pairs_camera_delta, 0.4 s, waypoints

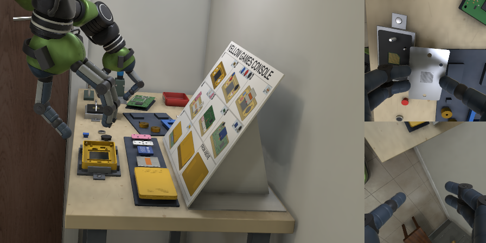R -149 1 922, 36 90 25, 91 -29 -30, 59, tips 0 -38 145, 12 38 147, -12 38 147. L -186 -59 1678, -9 96 26, 97 3 24, 37, tips 0 27 129, 12 -27 130, -12 -27 130. Base. Camera 443, 9 -96 -26

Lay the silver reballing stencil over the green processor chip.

R: position x=+0 y=+0 z=+0 grip=+1 thumb thumb_x=+0 thumb_y=+0 thumb_z=+0 index index_x=+0 index_y=+1 index_z=+0 middle middle_x=+0 middle_y=+1 middle_z=+0 | L: position x=-56 y=-2 z=-1 rotation rx=-0.4 ry=+4.3 rz=+1.1 grip=-1 thumb thumb_x=+0 thumb_y=+0 thumb_z=+0 index index_x=+0 index_y=+1 index_z=+0 middle middle_x=+0 middle_y=+1 middle_z=+0 | base forward=+0 left=+0 turn_left=+0.0
